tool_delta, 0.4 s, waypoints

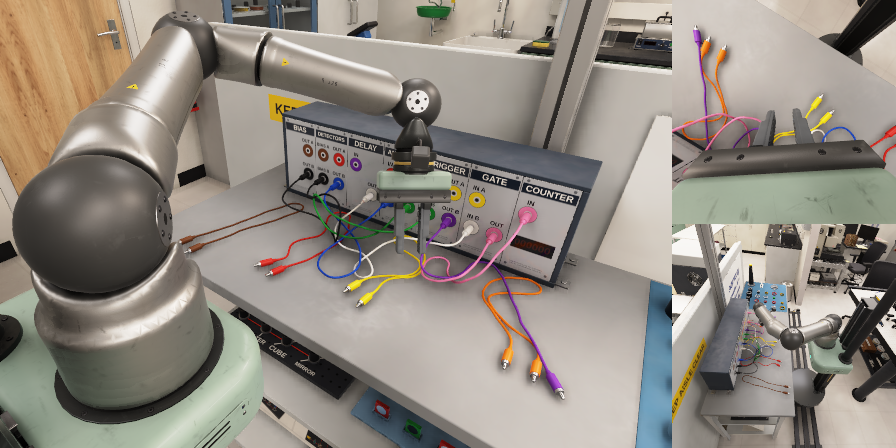R 126 378 541, 0 93 -38, -100 0 0, 24. Base. Camera 1306, 0 53 85, 100 -1 0

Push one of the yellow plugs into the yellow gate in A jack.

R497550537475500561500 B500500500
